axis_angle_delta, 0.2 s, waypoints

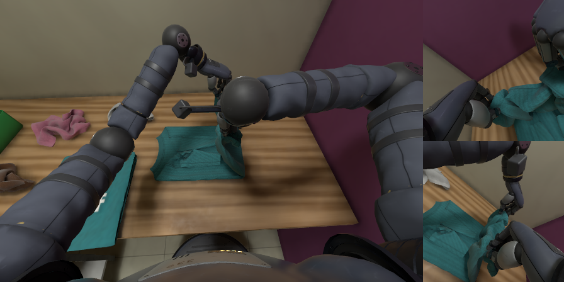R 418 -67 242, 0 -4 -100, 100 -4 0, 0, tips 16 39 124, 22 51 126, 3 46 124, -13 47 121, -28 49 109. L 587 -76 224, 0 -10 -100, -13 99 -9, 0, tips 18 -42 123, 19 -59 125, 3 -51 127, -13 -48 122, -28 -49 110. Base. Head -5 54. Camera 123 -6 609, 58 -5 -81, -8 -100 0

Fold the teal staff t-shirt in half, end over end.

right position: 0.0 -0.1 -0.1; rotation: -0.05 0.02 -1.00 0.4; thumb: 0.5 3.9 -2.2; index: -0.4 -2.5 -1.3; middle: 0.3 -0.9 -0.5; little: 0.0 0.0 0.0
left position: 0.0 -0.2 0.0; thumb: 0.3 -3.3 -1.9; index: 0.1 2.1 -0.9; middle: 0.2 1.6 -0.9; ring: 0.0 0.0 0.0; little: 0.0 0.0 0.0
